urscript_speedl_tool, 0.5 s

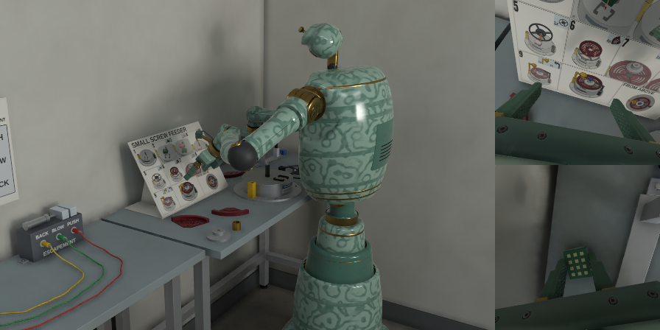R 20 750 2672, -7 96 25, 98 12 -16, 35. L -191 641 2013, -59 74 32, 47 -1 88, 110. Base. Camera 784, 0 29 96, 100 0 0

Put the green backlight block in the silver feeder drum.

speedl(in_tool([0.018, 0.010, -0.189, 0.12, -0.06, -0.50]), a=5) # right
rq_move(196) # right
speedl(in_tool([0.000, 0.000, 0.000, 0.00, 0.00, 0.00]), a=5) # left
rq_move(0) # left
set_base([0.000, 0.000, 0.000])
